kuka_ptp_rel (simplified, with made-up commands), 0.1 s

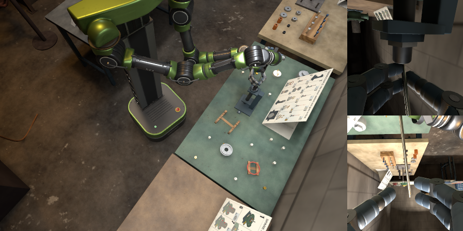R joints -46 64 61 18 -59 -131, 555 452 1177, -24 81 -54, -95 -31 -5, 24, tips 0 -21 145, 12 20 147, -12 20 147. L joints 42 6 108 70 -51 -151, 589 382 996, 70 -71 -1, 71 70 3, 0, tips 0 6 144, 12 -11 146, -12 -4 146. Torso joints 522. Base. Camera 795 -404 2042, -32 24 -92, 64 77 -2

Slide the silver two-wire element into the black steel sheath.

R: PTP_REL {A1 -0.31, A2 0.13, A3 -0.89, A4 0.06, A5 0.78, A6 -0.34}
R: GRIP(24.3)
